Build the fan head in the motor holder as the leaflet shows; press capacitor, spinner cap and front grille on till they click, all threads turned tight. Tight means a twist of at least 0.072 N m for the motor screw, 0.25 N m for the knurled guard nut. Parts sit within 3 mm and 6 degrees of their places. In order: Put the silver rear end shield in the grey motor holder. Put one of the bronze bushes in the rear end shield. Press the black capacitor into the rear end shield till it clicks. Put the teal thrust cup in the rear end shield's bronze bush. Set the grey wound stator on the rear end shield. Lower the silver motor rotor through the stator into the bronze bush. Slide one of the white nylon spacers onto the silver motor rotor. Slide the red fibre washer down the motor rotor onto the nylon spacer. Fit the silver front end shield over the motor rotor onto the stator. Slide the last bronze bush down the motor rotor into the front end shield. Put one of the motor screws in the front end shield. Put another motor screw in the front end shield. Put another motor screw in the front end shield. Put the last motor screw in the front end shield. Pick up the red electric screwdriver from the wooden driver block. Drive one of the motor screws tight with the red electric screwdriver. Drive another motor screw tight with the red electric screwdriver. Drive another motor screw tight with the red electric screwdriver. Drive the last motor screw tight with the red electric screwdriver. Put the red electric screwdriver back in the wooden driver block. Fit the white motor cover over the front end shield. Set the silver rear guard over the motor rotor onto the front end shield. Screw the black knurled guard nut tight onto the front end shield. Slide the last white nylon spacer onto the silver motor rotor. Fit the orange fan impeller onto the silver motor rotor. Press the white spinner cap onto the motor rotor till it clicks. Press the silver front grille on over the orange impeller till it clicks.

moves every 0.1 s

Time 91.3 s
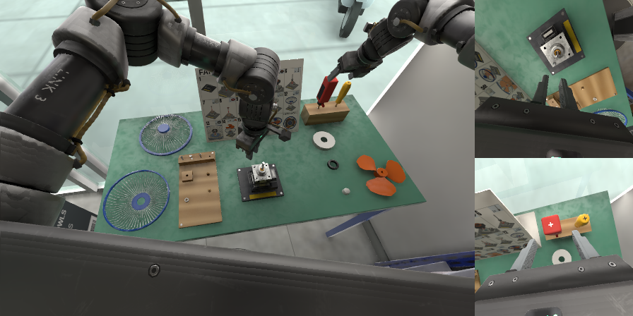C558 R596615406493588546599500515070e612544314 L514637336501600502441502419022e458539335

L462507514499500500500e465501506
L455511516e459505506
L451514517e459506504
L450517517
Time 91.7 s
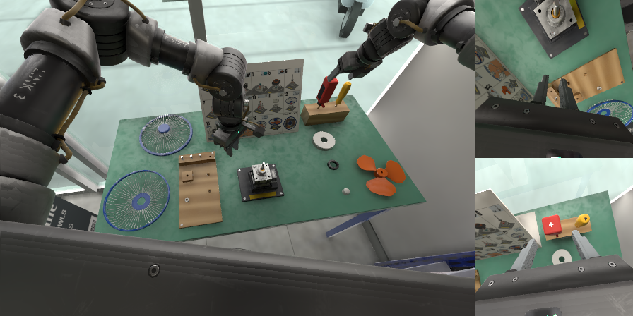C558 R596615406493588546599500515070e612544314 L496641343501600501441501419022e443541338

L449517518500500501500
L451516518
L455516517500500501500
L461517514
